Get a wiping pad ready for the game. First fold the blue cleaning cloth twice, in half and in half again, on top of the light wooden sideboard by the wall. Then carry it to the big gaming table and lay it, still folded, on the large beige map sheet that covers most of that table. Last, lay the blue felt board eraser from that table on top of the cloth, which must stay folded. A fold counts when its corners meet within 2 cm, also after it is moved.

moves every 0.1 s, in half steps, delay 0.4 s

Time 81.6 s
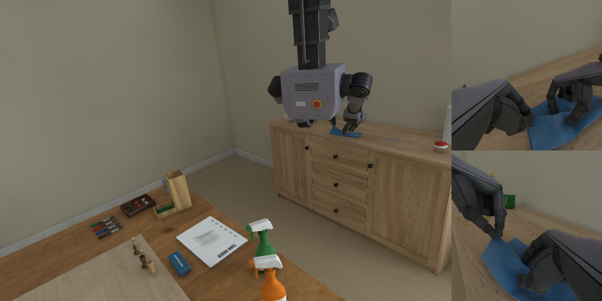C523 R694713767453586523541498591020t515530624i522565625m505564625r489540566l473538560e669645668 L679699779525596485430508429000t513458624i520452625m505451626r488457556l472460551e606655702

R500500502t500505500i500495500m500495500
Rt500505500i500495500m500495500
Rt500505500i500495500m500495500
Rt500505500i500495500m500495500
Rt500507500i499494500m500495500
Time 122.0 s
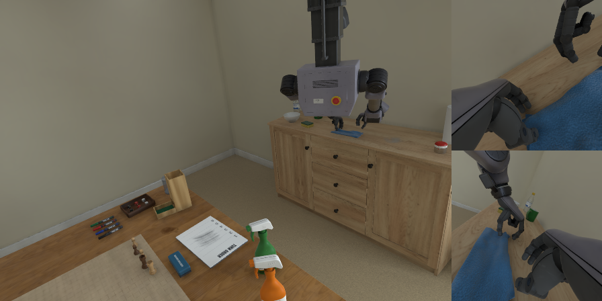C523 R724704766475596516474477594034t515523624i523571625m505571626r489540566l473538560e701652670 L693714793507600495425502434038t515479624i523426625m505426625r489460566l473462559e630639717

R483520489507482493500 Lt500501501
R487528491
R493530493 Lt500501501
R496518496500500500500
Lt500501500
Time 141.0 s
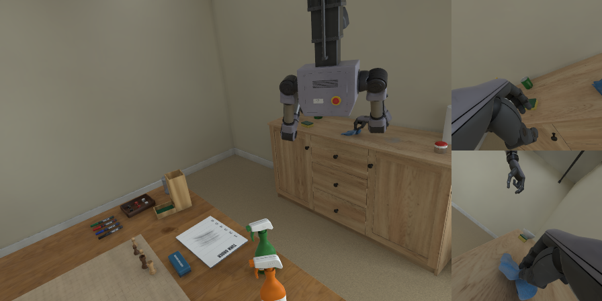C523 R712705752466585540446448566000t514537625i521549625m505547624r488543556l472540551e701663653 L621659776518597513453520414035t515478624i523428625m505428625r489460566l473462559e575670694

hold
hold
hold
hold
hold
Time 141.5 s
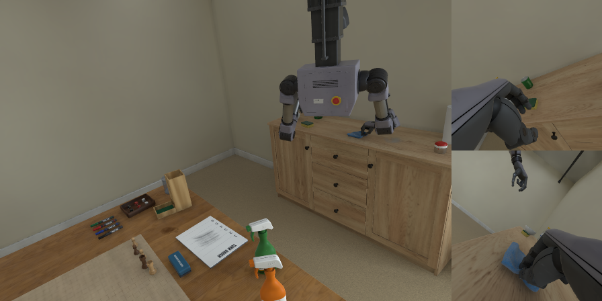C523 R719712743466585540446448566000t514537625i521549625m505547624r488543556l472540551e706663647 L620659776518598513453520414035t515478624i523428625m505428625r489460566l473462559e574670694

Rt504530486i499485493m500490493r500499501
Rt502515493i500500499m500502497r500498504l500498503
Rt501496499i501512501m500515501r500499507l501497506
Rt500488500i502516500m500516501r500498509l500499505
Rt500484501i502516499m500518502l500499505
Rt500489501i501510499m500509501l500500504
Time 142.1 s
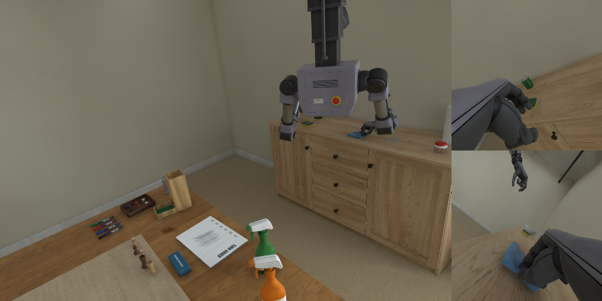C523 R719713743466585540446448566000t514538625i521550625m505548624r488543556l472540551e706663647 L620659776518598513453520414035t515478624i523428625m505428625r489460566l473462559e574670694

Rt500495501i500503500
Rl500500501
R504492496496500498500t500493501i500502500m500502500
R508476495491500491500t500492501
R508462495485500487500t500495500
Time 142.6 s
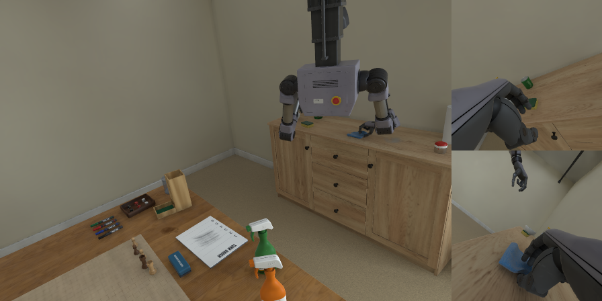C523 R719712744466585540446448566025t515528624i522568625m505568625r489540566l473538559e706663647 L620659776518598513453520414035t515478624i523428625m505428625r489460566l473462559e574670694

R506458497483500485500t500498500i500503500m500503500
R504458496481500484500
R504462496481500486500
R502472498487500489500
hold
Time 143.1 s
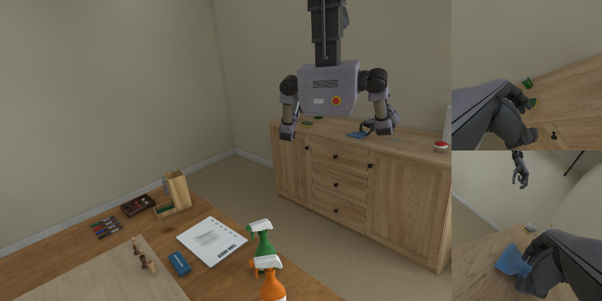C523 R721707742473590533442457570034t515521625i523570625m505570625r489540566l473538560e705664646 L620659776518598513453520414035t515478624i523428625m505428625r489460566l473462559e574670694

R500498500
hold
hold
hold
R475502516
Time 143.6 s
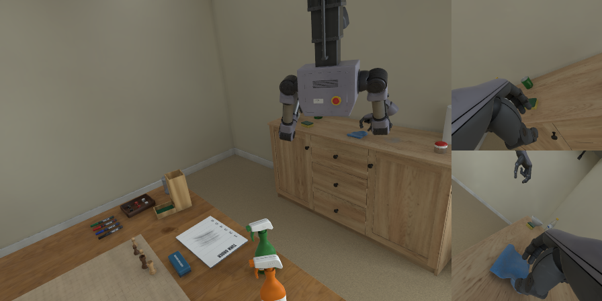C523 R722700741481596523439471574037t515521625i523572625m505572626r489540566l473538559e702664649 L620659776518598513453520414035t515478624i523428625m505428625r489460566l473462559e574670694

R449504534
R428506548
R421506552
R424506550
R436508543
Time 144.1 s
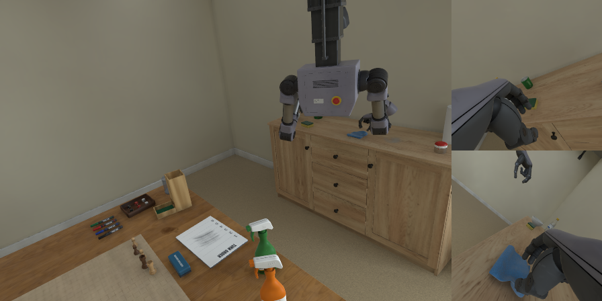C523 R721700742481596523439470574037t515521625i523572625m505572626r489540566l473538559e701664650 L620659776518598513453520414035t515478624i523428625m505428625r489460566l473462559e574670694

R453518532
R472524520
R485530511
R489530507500500500500
R492522503
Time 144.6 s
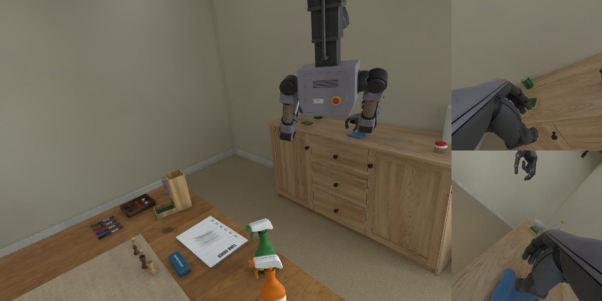C523 R700703756481595523439470573037t515521625i523572625m505572626r489540566l473538559e686662660 L620659776518598513453520414035t515478624i523428625m505428625r489460566l473462559e574670694

R492512499
R492506495
R490502495
R490500495
R490500495
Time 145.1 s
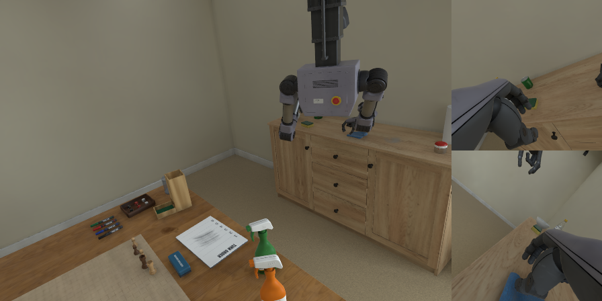C523 R696709758481596523439471573037t515521625i523572625m505572626r489540566l473538559e683661663 L620659776518598513453520414035t515478624i523428625m505428625r489460566l473462559e574670694

hold
hold
hold
hold
hold
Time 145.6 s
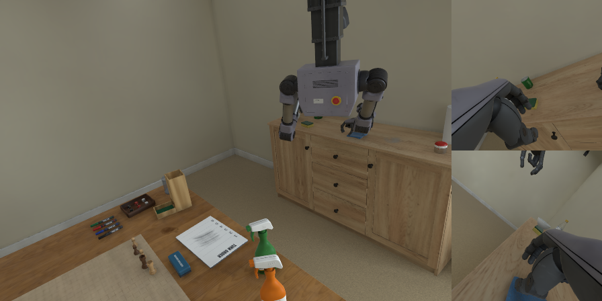C523 R694710757481596523439470574037t515521625i523572625m505572626r489540566l473538559e681662661 L620659776518598513453520414035t515478624i523428625m505428625r489460566l473462559e574670694

R508478505
R521460514498502498500
R543468534498512496500
R562488549497522494500
R575498558495528494500
R575502558495528494500
R566510550497524492500
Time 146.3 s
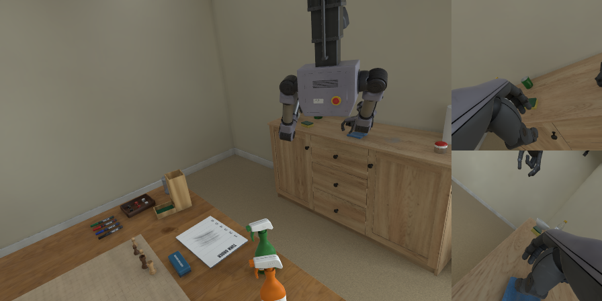C523 R696706758482596522439471574037t515521625i523572625m505572626r489540566l473538559e682661662 L620659776518598513453520414035t515478624i523428625m505428625r489460566l473462559e574670694

R547518538499516494500
R526530522500508496500
R513536511500504498500
R504530502
R498518500
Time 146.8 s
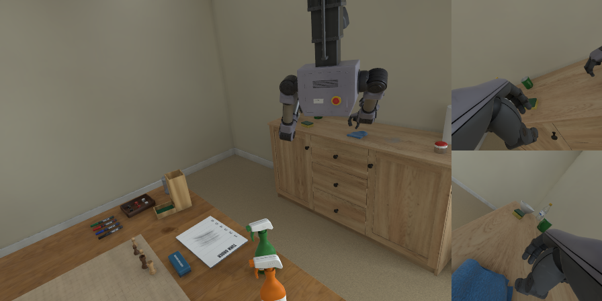C523 R715705772492597521456477587037t515521625i523572625m505572626r489540566l473538559e692651673 L620659776518598513453520414035t515478624i523428625m505428625r489460566l473462559e574670694

R492508497
R488502497
R486500495
R488500495
R488502495
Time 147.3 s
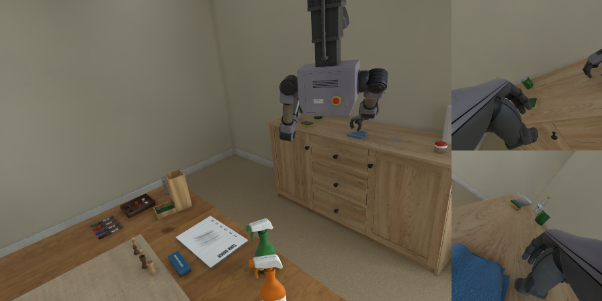C523 R718712775494598521459478589037t515521625i523572625m505572626r489540566l473538559e696646678 L620659776518598513453520414035t515478624i523428625m505428625r489460566l473462559e574670694

R488500497
hold
R496500500
hold
hold
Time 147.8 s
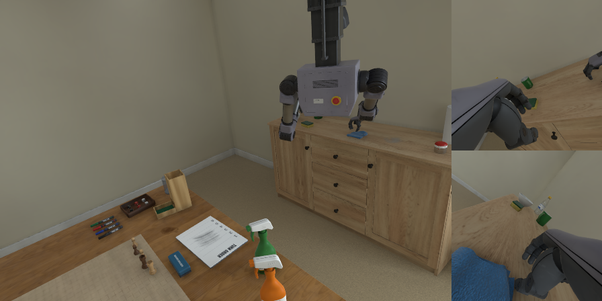C523 R715713774494598521459478589037t515521625i523572625m505572626r489540566l473538559e693649676 L620659776518598513453520414035t515478624i523428625m505428625r489460566l473462559e574670694

R508492501
R514482503
R516466499
R511456487
R511456461502494502500
R515466437504486504500
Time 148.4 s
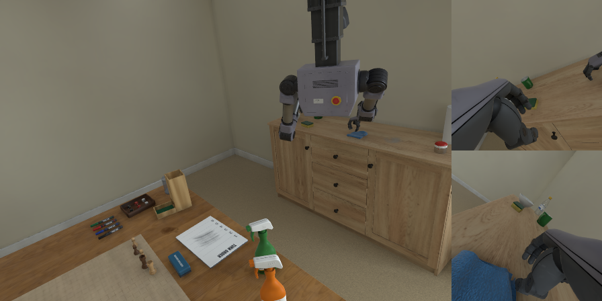C523 R714712774494598521459478588037t515521625i523572625m505572626r489540566l473538559e692650675 L620659776518598513453520414035t515478624i523428625m505428625r489460566l473462559e574670694

R517480417503480506500
R516490409503476506500 L502500500500498500500
R516498405503476506500 L500500500
R515498415503478508500 L500500500500500500500
R512500431501482506500
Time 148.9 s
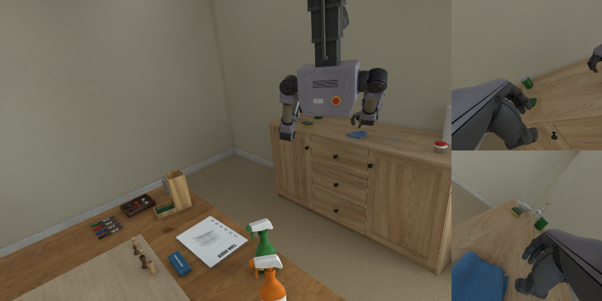C523 R718702767492597522455477586037t515521625i523572625m505572626r489540566l473538559e693655668 L620659776518598513453520414035t515478624i523428625m505428625r489460566l473462559e574670694

R508500451502486504500
R504500476
hold
R500500500 L500500500
hold
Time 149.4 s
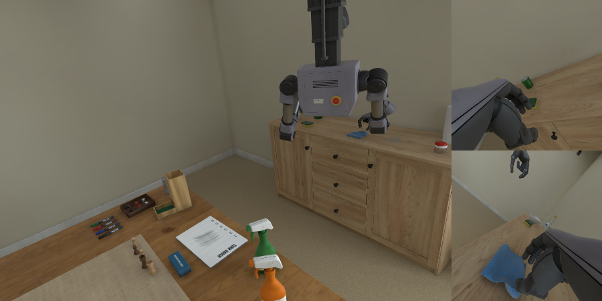C523 R722700744483596523441472575037t515521625i523572625m505572626r489540566l473538559e700663651 L620659776518598513453520414035t515478624i523428625m505428625r489460566l473462559e574670694

R502502500498500500500
R509514507487500491500
R517522513477500482500
R517526517476500480500
R515528513476500480500
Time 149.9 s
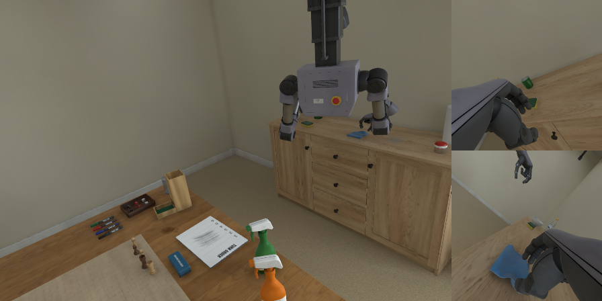C523 R722700741482596523439470573037t515521625i523572625m505572626r489540566l473538559e702664649 L620659776518598513453520414035t515478624i523428625m505428625r489460566l473462559e574670694

R507528509483500487500
R499526508491500491500
R494526505495500494500
R494524505496500496500
R496514504
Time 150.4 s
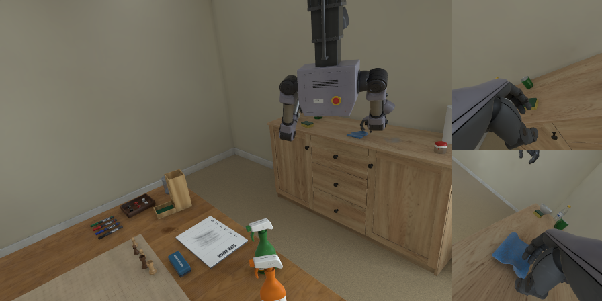C523 R726706743494600506436492577037t515521625i523572625m505572626r489540566l473538559e700659659 L620659776518598513453520414035t515478624i523428625m505428625r489460566l473462559e574670694

hold
R500500500
hold
hold
hold
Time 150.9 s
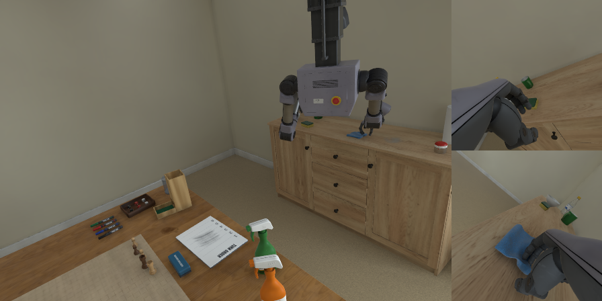C523 R725712745499600500436500577037t515521625i523572625m505572625r489540566l473538559e698658663 L620659776518598513453520414035t515478624i523428625m505428625r489460566l473462559e574670694

R500500502
R502500502
hold
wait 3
R500502500
R500504500
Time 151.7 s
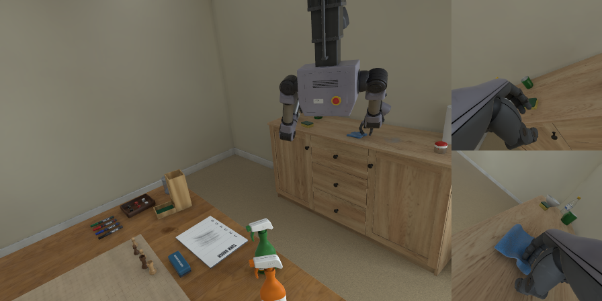C523 R726712745499600500436499577037t515521625i523572625m505572625r489540566l473538559e698657663 L620659776518598513453520414035t515478624i523428625m505428625r489460566l473462559e574670694

R500504500
R500504500
hold
R500504500
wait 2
R500504498
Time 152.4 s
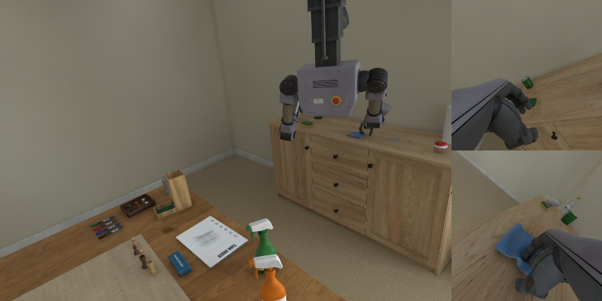C523 R726713745499600500436499577037t515521625i523572625m505572625r489540566l473538559e698657663 L620659776518598513453520414035t515478624i523428625m505428625r489460566l473462559e574670694

hold
R500504500
hold
hold
Ri500500501m500502501
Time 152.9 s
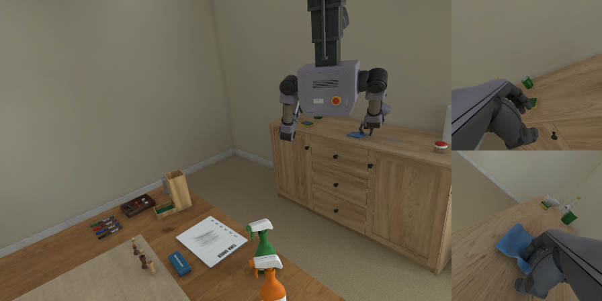C523 R726713745499600500436499577036t515521625i523572625m505572625r489540566l473538559e698657663 L620659776518598513453520414035t515478624i523428625m505428625r489460566l473462559e574670694

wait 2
R498478498502500502500
R497456494507500507500
R495450488517502513500i500500499
R492456481523500518500m500499500
R488462479524500520500
R488466481522500520500
R491480489515500513500
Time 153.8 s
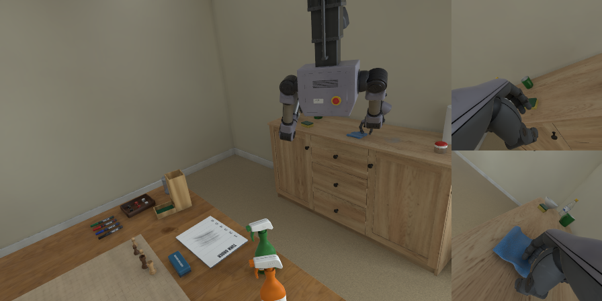C523 R725709745497600503436496577037t515521625i523572626m505573626r489540566l473538559e698658661 L620659776518598513453520414035t515478624i523428625m505428625r489460566l473462559e574670694

R496492496505500506500
hold
hold
R494504526498506498500
R488508553498514496500
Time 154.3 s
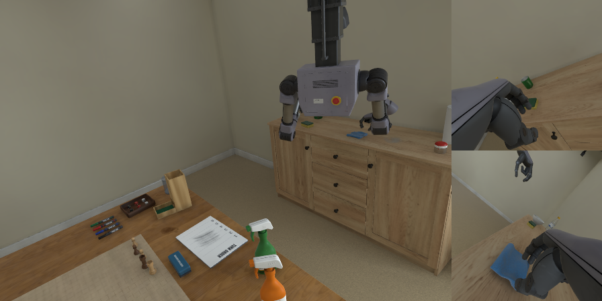C523 R722699741483596522439472574037t515521625i523572625m505572626r489540566l473538559e702664649 L620659776518598513453520414035t515478624i523428625m505428625r489460566l473462559e574670694

R479508581498520496500
R477510588497524494500
R476510592497524492500
R477512586497524492500
R480518571499518494500
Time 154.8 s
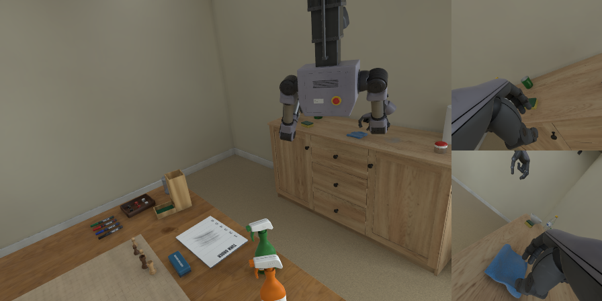C523 R721700746484596522442473577037t515521625i523572625m505572626r489540566l473538559e699663653 L620659776518598513453520414035t515478624i523428625m505428625r489460566l473462559e574670694

R484526553500510496500
R489530537
R492530527500502498500
R495520514
hold
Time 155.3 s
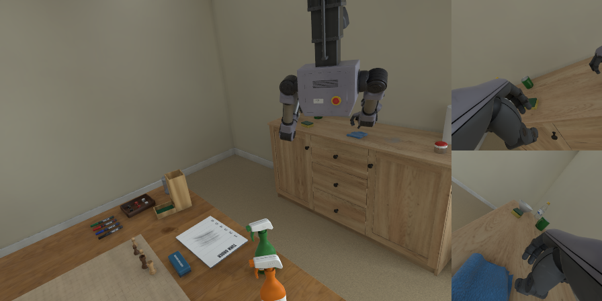C523 R715704768493597521457478588037t515521625i523572625m505572626r489540566l473538559e690655670 L620659776518598513453520414035t515478624i523428625m505428625r489460566l473462559e574670694

hold
hold
R498506500
R496512500
R494514498
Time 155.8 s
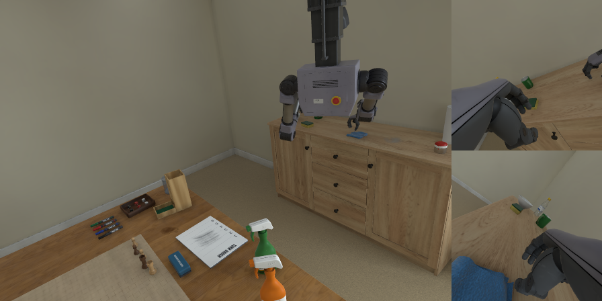C523 R713709774494598521459478588037t515521625i523572625m505572626r489540566l473538559e691650675 L620659776518598513453520414035t515478624i523428625m505428625r489460566l473462559e574670694

R494510500
R492506499
R492502499
R490502497
R490502497
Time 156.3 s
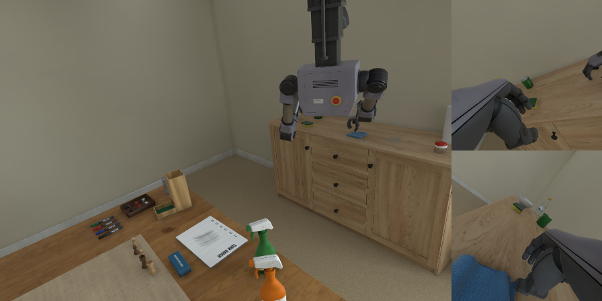C523 R713711774494598521459478588037t515521625i523572625m505572626r489540566l473538559e691650675 L620659776518598513453520414035t515478624i523428625m505428625r489460566l473462559e574670694

hold
hold
hold
R500500500
R500504500
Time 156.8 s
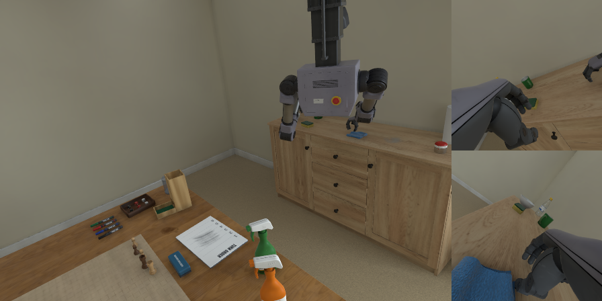C523 R710712774494598521459478588037t515521625i523572625m505572626r489540566l473538559e689651674 L620659776518598513453520414035t515478624i523428625m505428625r489460566l473462559e574670694

R500506500
R500504500
R498506500
hold
hold
hold
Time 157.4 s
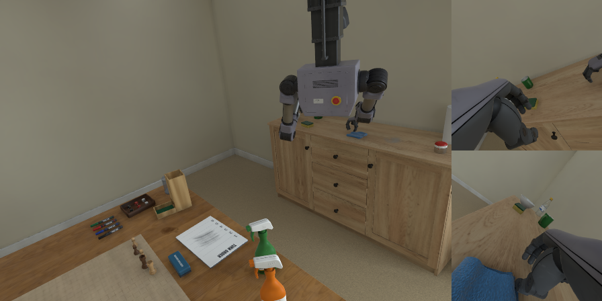C523 R710713774494597521459478588037t515521625i523572625m505572626r489540566l473538559e689651674 L620659776518598513453520414035t515478624i523428625m505428625r489460566l473462559e574670694

hold
hold
Rt499500499
R498506498
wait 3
R500490498t500499501
R502480496
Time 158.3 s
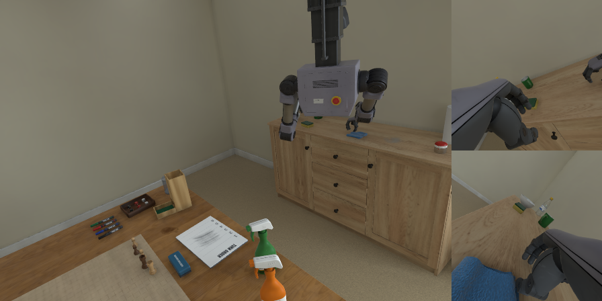C523 R710713774494598521459478589036t515522624i523572625m505572626r489540566l473538559e689651675 L620659776518598513453520414035t515478624i523428625m505428625r489460566l473462559e574670694

R506474495
R513474491
R519474488
R519478486
R513486489
hold
